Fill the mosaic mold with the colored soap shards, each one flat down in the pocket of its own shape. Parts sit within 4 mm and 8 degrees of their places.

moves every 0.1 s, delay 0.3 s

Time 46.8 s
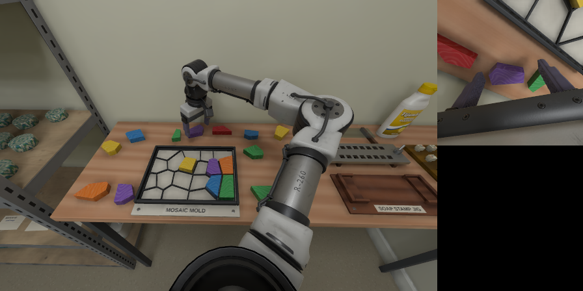C545 R481609384492599509427500431090e552552318

hold
hold
R500504499
R500509499
R500514498500501500500
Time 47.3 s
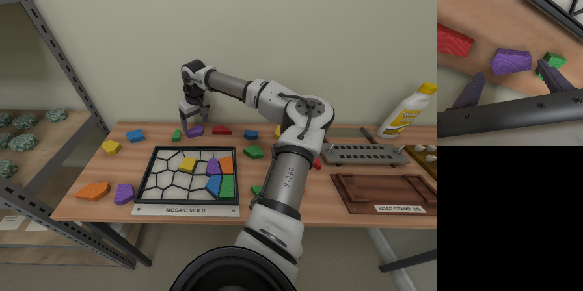C545 R478611390491599511423500437090e548554321

R500517499
R500515499
R500512500
R500508500
R500505500500500500484
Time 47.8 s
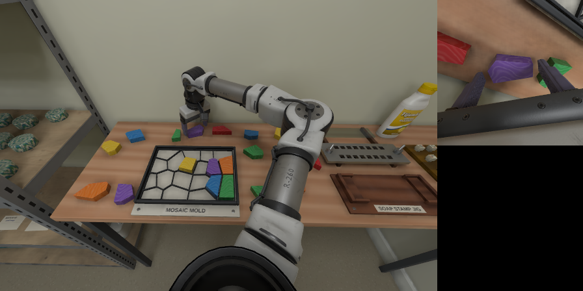C545 R478617390491599511422500437090e549556321

hold
hold
R500500500
hold
hold
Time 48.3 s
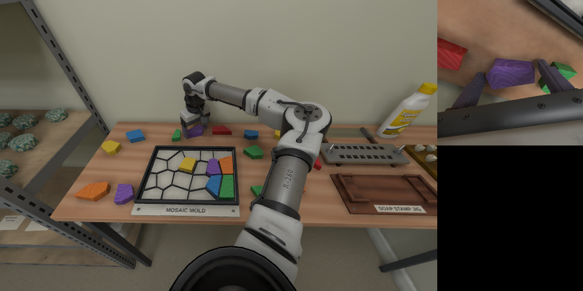C545 R478620390491599511422500437090e549558321

R500499500
R500493500
R500486499500498500500
R499479491500491499500
R497475481499482498500
R496479470499471496500
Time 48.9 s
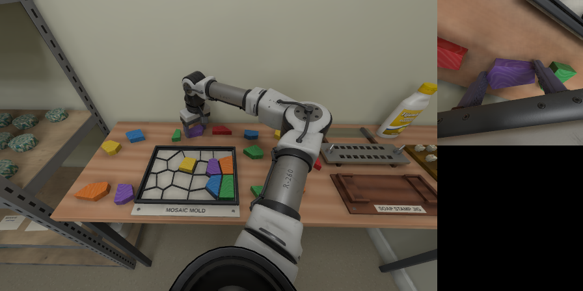C545 R478619390491599511422500437077e549558321

R495487463499464495500
R495494459499460496500
R495495459498460496500
R495497459497460497500
R494498459497460497500
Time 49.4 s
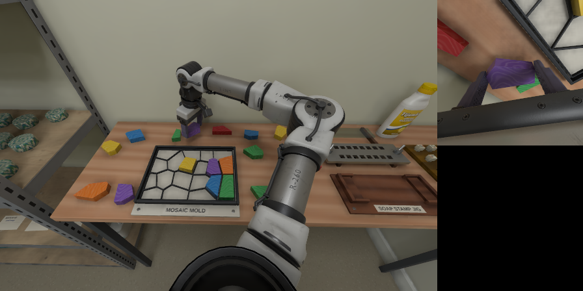C545 R477610379493599507451503413077e552553318

R494499459498460498500
R494499459498459499500
R495499459497459500500
R495500459496460500500
R495501459497460500500
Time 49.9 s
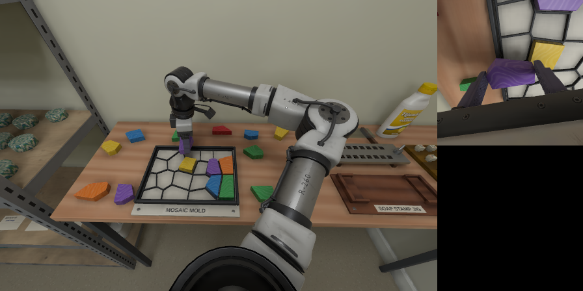C545 R474608358495600500519501402077e556554316

R495502459497460501500
R495502459496460502500
R495503460496460502500
R495504462496462502500
R495506466496467502500
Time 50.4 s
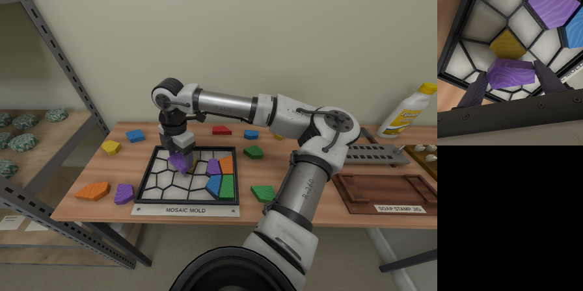C545 R471608338498600493579498439077e558558315

R497507475497476502500
R498507485498485502500
R499506493
R500504498500498500500
R500502500
